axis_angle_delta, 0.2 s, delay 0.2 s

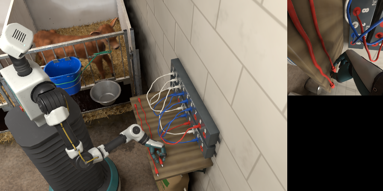R 342 -545 12, -29 -66 -69, 91 -41 1, 10, tips 14 29 124, 15 65 125, 7 44 74, -10 40 66, -21 39 60. Base. Camera -142 -1088 1350, 40 54 -74, 76 -64 -5

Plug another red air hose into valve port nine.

position: -0.1 0.0 -0.5; rotation: 0.95 0.32 0.00 0.6; gripper: 0.1; thumb: 0.1 0.8 0.0; index: 0.1 -0.9 0.1; middle: 0.0 0.0 0.0; ring: 0.0 0.0 -0.1; little: 0.0 0.0 0.0
base: 0.0 0.0 0.0
